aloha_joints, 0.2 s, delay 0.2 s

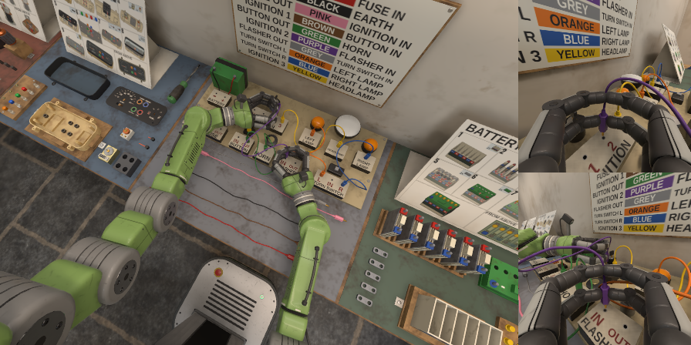R joints -9 -11 29 73 96 -38 14, 621 30 91, 74 67 -3, 67 -74 0, 0, tips 18 -7 131, 18 5 131, -18 11 130, -18 -11 130. L joints 12 23 19 41 105 -70 15, 742 120 90, 67 -74 -12, -74 -67 0, 0, tips 18 7 132, 18 -5 132, -18 -12 131, -18 10 130. Torso joints 721. Base. Camera 297 -50 790, 29 16 -94, 46 -89 -1
[0.213, 0.400, 0.337, 0.721, 1.839, -1.223, 0.270, 0.00, 0.018, 0.007, 0.132, 0.018, -0.005, 0.132, -0.018, -0.012, 0.131, -0.018, 0.010, 0.130, -0.164, -0.196, 0.500, 1.278, 1.668, -0.664, 0.239, 0.00, 0.018, -0.007, 0.131, 0.018, 0.005, 0.131, -0.018, 0.011, 0.130, -0.018, -0.011, 0.130, 0.721, 0.000, 0.000, 0.000]

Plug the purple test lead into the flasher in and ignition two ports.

[0.212, 0.405, 0.325, 0.714, 1.846, -1.220, 0.254, 0.00, 0.018, -0.012, 0.117, 0.018, 0.022, 0.109, -0.018, 0.013, 0.113, -0.018, -0.014, 0.113, -0.166, -0.186, 0.484, 1.272, 1.686, -0.662, 0.216, 0.00, 0.018, 0.010, 0.117, 0.018, -0.020, 0.110, -0.018, -0.013, 0.113, -0.018, 0.012, 0.113, 0.721, 0.000, 0.000, 0.000]
